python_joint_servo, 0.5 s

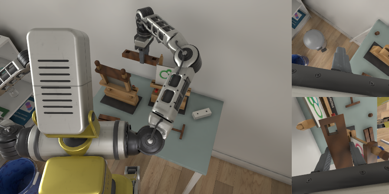R joints 121 31 -116 70 -56 97 148, 503 -207 323, -14 4 -99, -90 41 14, 42. L joints 69 57 -51 119 -115 96 51, 478 251 265, 49 0 -87, 0 -100 0, 0. Torso joints 392. Base. Camera -237 -212 1006, 59 0 -80, -2 -100 -1
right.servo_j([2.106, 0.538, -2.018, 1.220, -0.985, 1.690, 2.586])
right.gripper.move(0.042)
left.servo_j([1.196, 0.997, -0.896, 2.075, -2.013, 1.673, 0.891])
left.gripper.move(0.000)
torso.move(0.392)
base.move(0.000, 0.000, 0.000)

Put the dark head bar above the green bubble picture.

right.servo_j([2.298, 0.807, -2.050, 1.371, -1.100, 1.764, 2.382])
right.gripper.move(0.032)
left.servo_j([1.196, 0.997, -0.897, 2.075, -2.014, 1.673, 0.892])
